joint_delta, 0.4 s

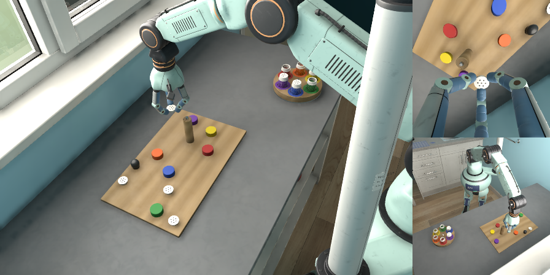R joints -36 54 59 -5 59 -17, 519 387 139, 2 1 -100, 57 82 2, 24, tips 0 -19 147, 17 10 147, -18 11 146. Torso joints 278. Base. Camera -308 482 854, 68 -16 -72, -29 -96 -6

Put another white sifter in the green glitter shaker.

R577422636508442362485t500505498i493496497m507496497 B500500500
